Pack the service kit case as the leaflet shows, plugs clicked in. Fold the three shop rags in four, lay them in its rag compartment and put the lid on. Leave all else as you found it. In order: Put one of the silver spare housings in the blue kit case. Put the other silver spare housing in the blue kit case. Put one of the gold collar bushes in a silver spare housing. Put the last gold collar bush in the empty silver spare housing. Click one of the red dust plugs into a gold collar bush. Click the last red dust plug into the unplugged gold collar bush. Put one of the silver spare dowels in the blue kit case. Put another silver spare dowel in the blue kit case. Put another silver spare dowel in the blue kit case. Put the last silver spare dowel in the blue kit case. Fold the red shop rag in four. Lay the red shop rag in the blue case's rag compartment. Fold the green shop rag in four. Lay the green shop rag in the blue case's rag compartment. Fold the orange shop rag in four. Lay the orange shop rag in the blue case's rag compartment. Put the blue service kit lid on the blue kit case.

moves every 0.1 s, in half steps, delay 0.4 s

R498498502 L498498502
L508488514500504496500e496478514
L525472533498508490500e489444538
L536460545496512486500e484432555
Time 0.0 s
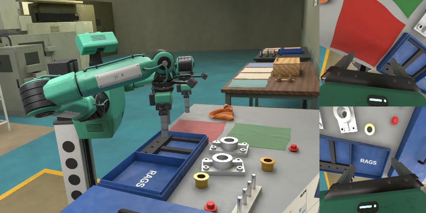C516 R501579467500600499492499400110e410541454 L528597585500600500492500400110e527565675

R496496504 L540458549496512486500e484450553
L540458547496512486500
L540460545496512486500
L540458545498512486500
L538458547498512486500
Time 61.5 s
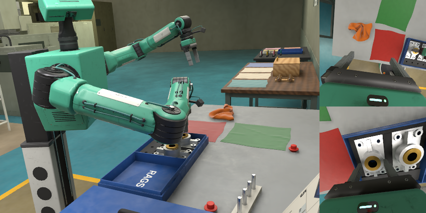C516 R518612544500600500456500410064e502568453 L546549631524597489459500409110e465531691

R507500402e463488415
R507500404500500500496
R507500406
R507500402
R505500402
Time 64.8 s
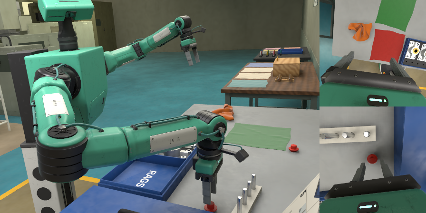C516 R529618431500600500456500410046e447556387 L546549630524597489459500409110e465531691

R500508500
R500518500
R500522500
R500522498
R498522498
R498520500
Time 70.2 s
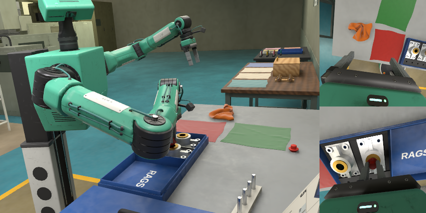C516 R505609518500600500456500410021e490566426 L546549631524596489459500409110e465531691

R498502498
R498504498
R498504498
R498504498
R498506498
R498506498
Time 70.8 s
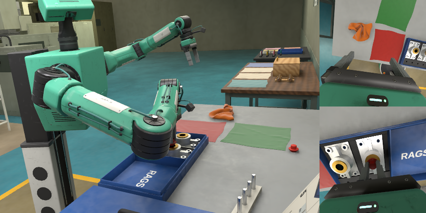C516 R505610517500600500456500410021e490566426 L546549631524596489459500409110e465531691

R498506498
R498506498
R498506498498500500500
R498506498
hold
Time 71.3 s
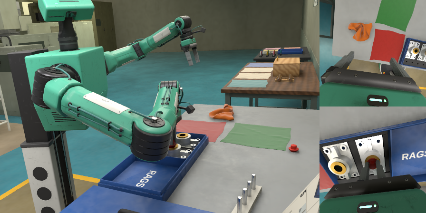C516 R506611517500600501456500410021e490567426 L546549631524596489459500409110e465531691

hold
hold
R498502498
R498504498
R498508498
R498510498
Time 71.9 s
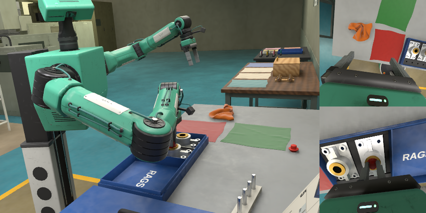C516 R506613517500600500456500410021e490568426 L546549631524596489459500409110e465531691

hold
hold
R498514498
R498516498
R498520498
R498522498
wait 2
R498516498
R498510498
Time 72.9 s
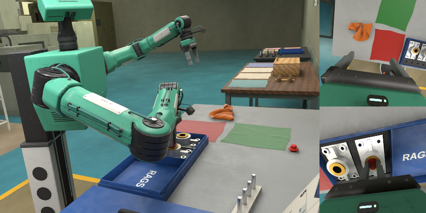C516 R506613517500600500456500410021e490568426 L545549631524596489459500409110e466531691

R498506498
R498500498
R498496498
R498494498
R498490498
R498490498
R498492498
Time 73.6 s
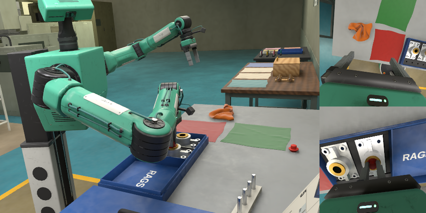C516 R506613517500600500456500410021e490568426 L546549631524597489459500409110e466531691

hold
hold
hold
R498502498
R498504498
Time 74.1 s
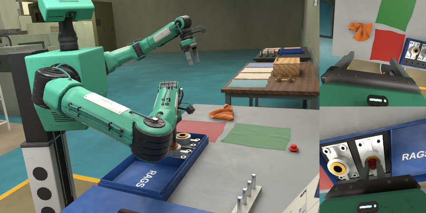C516 R506612517500600500456500410021e490568426 L546549631524596489459500409110e465531691

R498506498
R498506498
hold
hold
R498500498500500500515
R498498498
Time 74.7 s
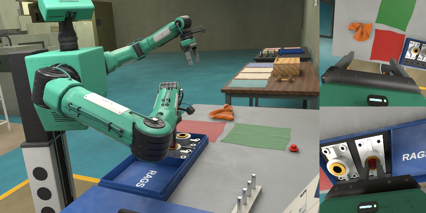C516 R506613517500600500456500410021e490568426 L546549631524596489459500409110e465531691

hold
R498494498500500500504
R498484498
R496476498500500500504
R498472498
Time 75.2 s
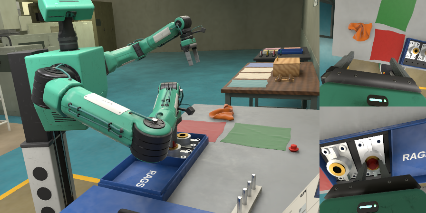C516 R506613517500600500456500410036e490568426 L546549631524597489459500409110e465531691

R500472498
R498482498
hold
hold
hold
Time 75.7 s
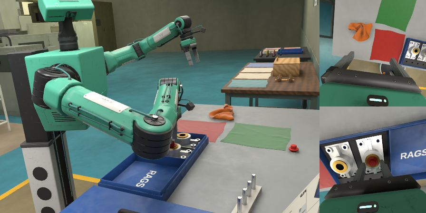C516 R506608517500600500456500410044e490566426 L546549631524596489459500409110e465531691

B506500500
B517500500
B528500500
B537500500
B544500500
B549500500
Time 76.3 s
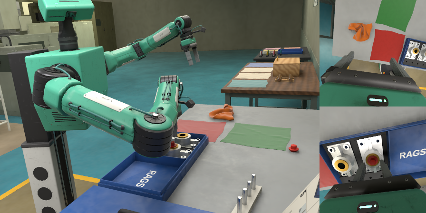C516 R507606517500600499456500410044e492565426 L546548631524596489459500409110e466531691

B551500500
B550500500
B546500500
B539500500
B531500500
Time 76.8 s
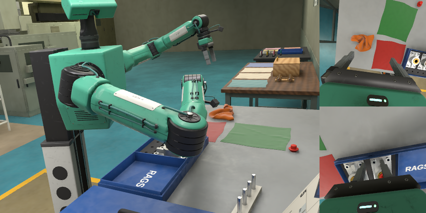C516 R531607515500600500456499410044e513565425 L571549629524597489459500409110e488531689

B520500500
B509500500
hold
hold
hold
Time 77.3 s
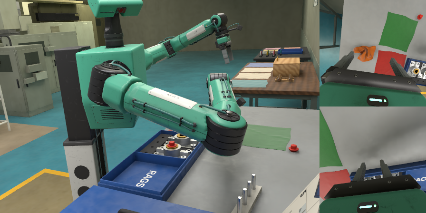C516 R552607514500600500456499410044e536565423 L592549627524597489459500409110e510531688

hold
R540502499 L502500498
R576502501500500500504
R588502503
R586504503
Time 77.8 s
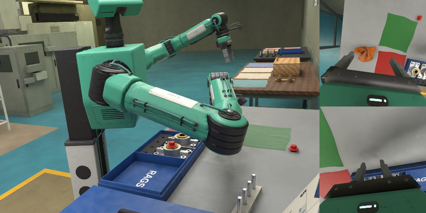C516 R552606513500600499456500410044e538565423 L592548627524596489459500409110e512531688

R588504501502500498497
R588502501
R588502501e521486533
R588504503e523484539
R588502501
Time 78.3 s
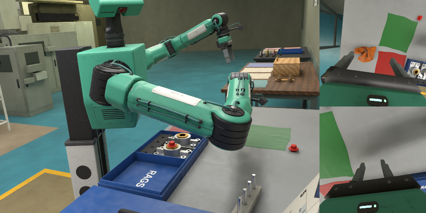C516 R574608514499600499456499410048e541564427 L593549627524596489459500409110e513531688

R588502501502500500500
R588504503502500500504
R588504503
R588502503500500498497
R582504503
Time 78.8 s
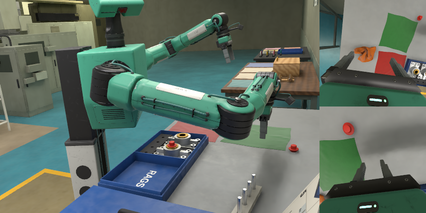C516 R599609515499600499456499410045e546561437 L593549627524596489459500409110e513531688

R564512502e516486561
R544522500
R528528497
R516530497
R506518500
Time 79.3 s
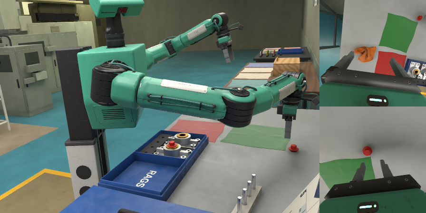C516 R623611516498600500456499410046e552559453 L593549627524597489459500409110e512531688

R500506500502500498500
hold
hold
hold
hold
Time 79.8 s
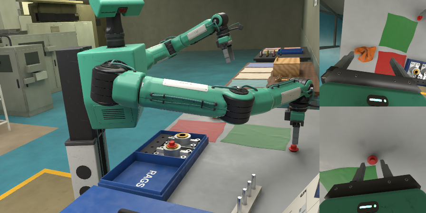C516 R629618516499600500456499410046e554559461 L593549627524597489459500409110e512531688

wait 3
R494506500
R494518502
R494522502
R494520502
R496518500
R498518498
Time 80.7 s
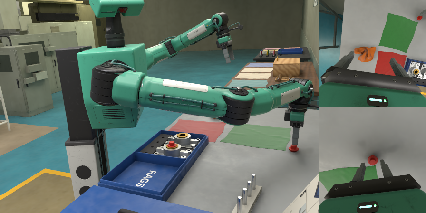C516 R629618517500600500456500410046e553560461 L593549627524596489459500409110e512531688

hold
R496502498
hold
R498498498500500500462
hold
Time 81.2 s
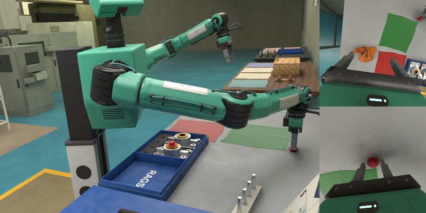C516 R628625517500600500456500410046e553563462 L593549627524596489459500409110e512531688

hold
hold
R496498498
hold
hold
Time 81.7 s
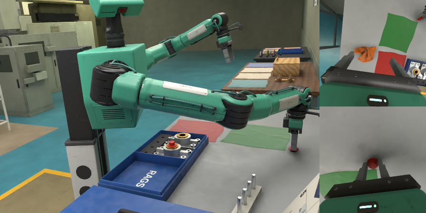C516 R628625517500600500456500410023e553564462 L593549627524596489459500409110e512531688

hold
R498470498
R498444498
R492438500
R484446503e504474492
R470454509
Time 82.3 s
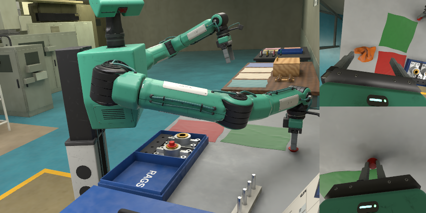C516 R628625517499600500456500410021e553564462 L593549627524596489459500409110e512531688

R453462516
R437472522
R425480527
R421484527e495504478
R421486527
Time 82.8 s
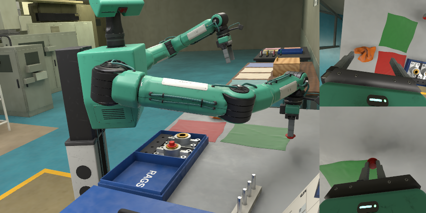C516 R624610519500600500456500410021e553557458 L593549627524596489459500409110e512531688

R423486527
R427486527
R455490516
R484496505
hold
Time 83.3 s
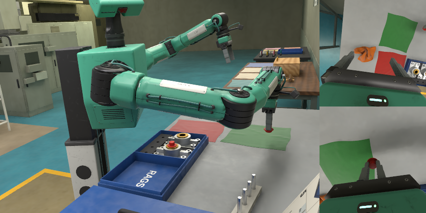C516 R603606526500600500456500410021e551559449 L593549627524596489459500409110e512531688

R498500498498500500500
hold
hold
B499500500
B492500500
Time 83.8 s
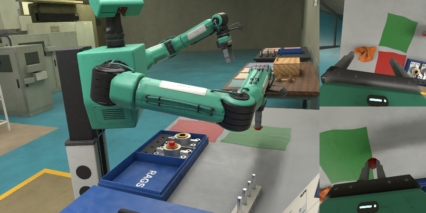C516 R596604529499600500456500410021e551560448 L593549627524597489459500409110e513531688

B479500500
B466500500
B454500500
B446500500
B443500499
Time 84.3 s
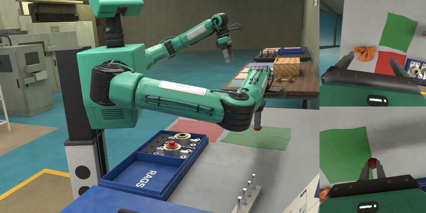C516 R594605530499600500456499410021e549560448 L591549627523597489459500409110e511531688

B443500499
B449500500
B457500500
B468500500
B483500500
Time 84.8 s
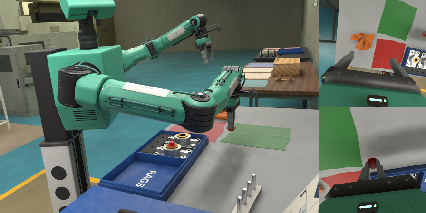C516 R565604531500600500456500410021e524560450 L562548629524596489459500409110e486531690

hold
hold
hold
hold
hold
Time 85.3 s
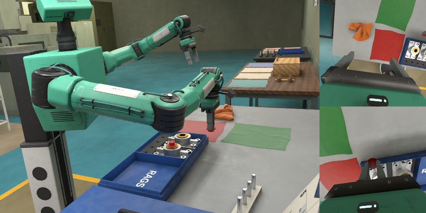C516 R548604533500600500456500410021e504560452 L545548631524596489459500409110e466531691

hold
hold
hold
hold
hold
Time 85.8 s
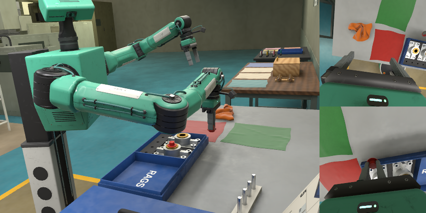C516 R548604533500600500456500410021e504560452 L545548631524596489459500409110e466531691

R468498509
R443498518
R433500522
R435500522500500500500
R435500524
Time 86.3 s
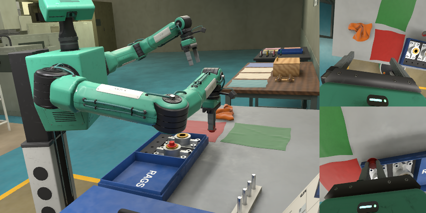C516 R548604533500600500456499410021e504560452 L546549631524597489459500409110e466531691

R435500524
R435500522e500508508
R437502520e500508508
R455506516500500500500e500508510
R472510509
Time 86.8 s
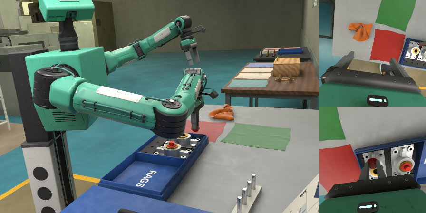C516 R530605540500600500456500410021e503563451 L546549631524596489459500409110e466531691

R486514502
R494516500
R498510498
hold
hold
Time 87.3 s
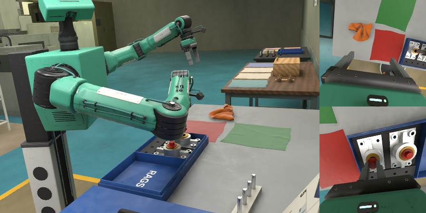C516 R518607544500600500456500410021e503565453 L546549631524596489459500409110e466531691

R498500498
R498502498
R498504498
R498504498
R498506498
R498506498
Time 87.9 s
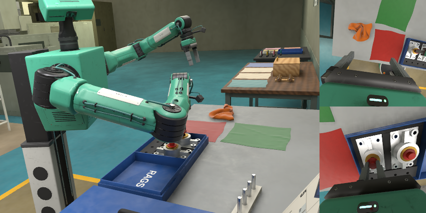C516 R518609544500600500456500410021e502567453 L546549631524596489459500409110e466531691

R498506498
R498506498
R498506498
R498504498
R498502496
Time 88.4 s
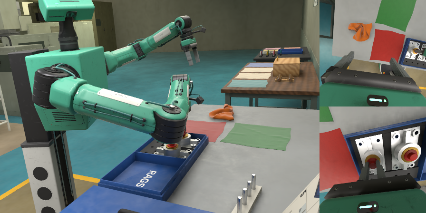C516 R518611544500600500456500410021e502568453 L546549631524596489459500409110e466531691

hold
hold
hold
R498502498
R498504498
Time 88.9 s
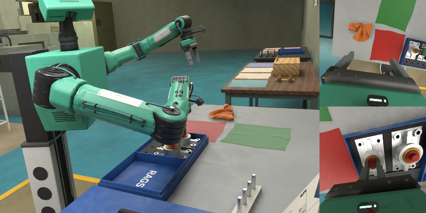C516 R518613544500600500456500410021e502569453 L546549631524596489459500409110e466531691

R498506498
R498506498
R498508498
R498512498
R498514498
R498516498
R498518498
R498520498
R498522498
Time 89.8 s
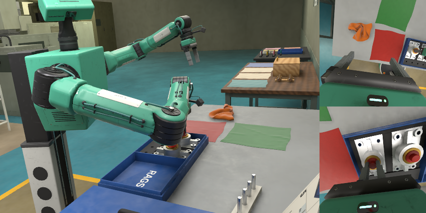C516 R518613544500600500456500410021e501569453 L546549631524596489459500409110e466531691

hold
R498520498
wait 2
R498514498
R498508498
R498502498
R498496498
R498494498
R498490498
R498488498
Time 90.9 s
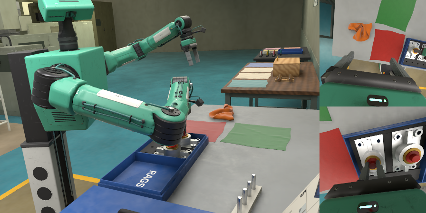C516 R518613544500600500456500410021e501569453 L546549631524597489459500409110e466531691

R498488498
hold
hold
hold
R498502498
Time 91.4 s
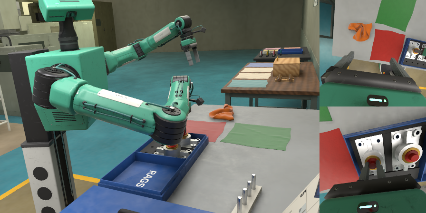C516 R518612544500600500456500410021e502569453 L546549631524596489459500409110e466531691

R498506498
R498506498
R498504498
R498502498
hold
hold
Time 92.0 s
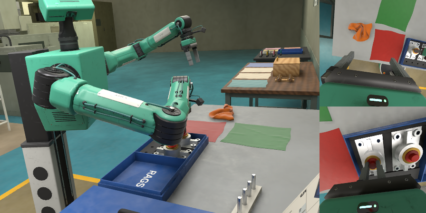C516 R518612544500600500456500410021e502569453 L546549631524596489459500409110e466531691

hold
R498498498500500500508
R498498498500500500515
R498496498500500500512
R498494498
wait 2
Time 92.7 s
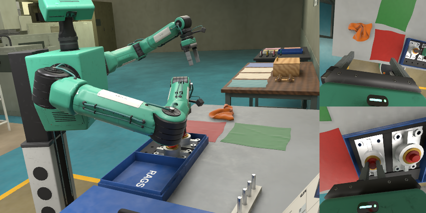C516 R518613544500600500456500410031e501569453 L546549631524596489459500409110e466531691

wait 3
R498472496
R500446492
R511450472
R524470445e495474458
R533488425
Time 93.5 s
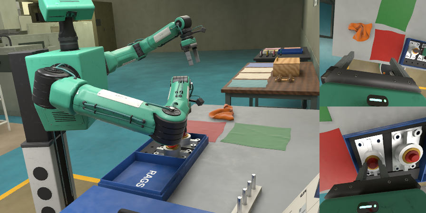C516 R518612544500600500456500410033e501569453 L546549631524596489459500409110e466531691

R539496413
R543500406
R543502406
R541500409
R541500409
